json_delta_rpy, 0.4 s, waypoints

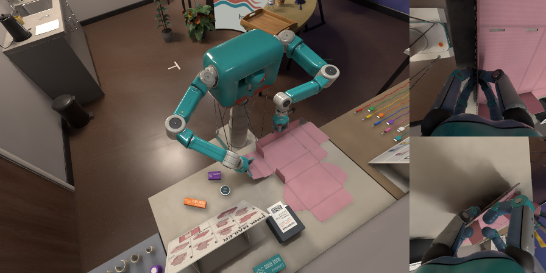R 468 -303 63, 3 47 -88, 3 88 47, 8, tips 0 -2 124, 19 0 91, 0 19 91, -20 0 91. L 385 4 61, 21 -2 -98, 72 68 14, 1, tips 0 6 122, 8 0 122, 0 -8 122, -7 0 123. Base. Camera 799 -632 1035, -53 21 -82, 51 85 -11

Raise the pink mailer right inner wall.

{"right": {"position": {"x": 3.0, "y": 68.5, "z": 65.4}, "rotation": {"roll": 0.2, "pitch": 0.0, "yaw": 0.1}, "grip": 0.00, "thumb": {"thumb_x": 0.0, "thumb_y": 3.0, "thumb_z": -1.6}, "index": {"index_x": 0.1, "index_y": 0.0, "index_z": 0.1}, "middle": {"middle_x": 0.0, "middle_y": 0.4, "middle_z": 0.3}, "ring": {"ring_x": 0.2, "ring_y": 0.0, "ring_z": -0.1}}, "left": {"position": {"x": 0.1, "y": 0.4, "z": -4.2}, "rotation": {"roll": 0.1, "pitch": 0.2, "yaw": -0.1}, "grip": 0.00, "thumb": {"thumb_x": 0.0, "thumb_y": -21.0, "thumb_z": -16.0}, "index": {"index_x": -31.9, "index_y": 0.0, "index_z": -27.0}, "middle": {"middle_x": 0.0, "middle_y": 30.0, "middle_z": -25.9}, "ring": {"ring_x": 33.0, "ring_y": 0.0, "ring_z": -29.9}}}
